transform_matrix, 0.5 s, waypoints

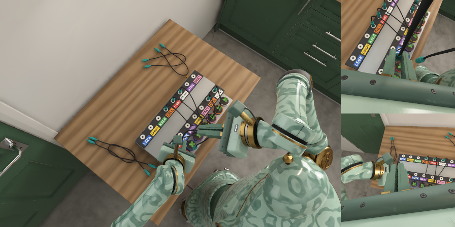R 404 81 470, 58 39 -71, 56 -83 0, 3. L 436 105 259, 35 -58 -74, -88 -48 -3, 13. Base. Camera 364 261 1030, 22 -24 -95, -63 -78 5
right matrix: 0.589 0.559 0.583 0.404 0.398 -0.829 0.393 0.081 0.704 0.000 -0.711 0.470; gripper: 0.003
left matrix: 0.338 -0.875 0.346 0.436 -0.654 -0.482 -0.582 0.105 0.677 -0.030 -0.736 0.259; gripper: 0.013
base: 0.000 0.000 0.000

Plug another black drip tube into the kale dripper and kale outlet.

right matrix: 0.589 0.569 0.574 0.407 0.402 -0.823 0.402 0.089 0.701 -0.006 -0.713 0.459; gripper: 0.004
left matrix: 0.337 -0.875 0.347 0.452 -0.648 -0.483 -0.589 0.120 0.683 -0.027 -0.730 0.285; gripper: 0.000
